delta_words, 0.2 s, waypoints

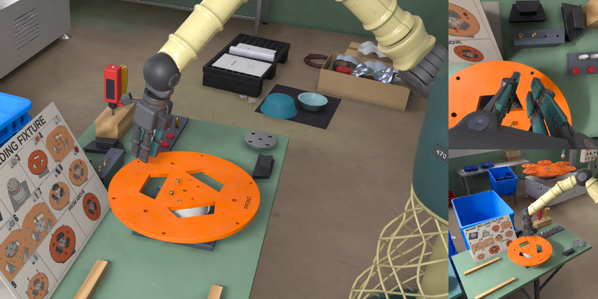R -136 767 1260, -17 98 10, 54 0 84, 24. Base. Camera 911, 4 51 86, 100 -9 0

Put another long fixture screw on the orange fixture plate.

R left 52 down 5 away 31 tipaway 0 B500500500
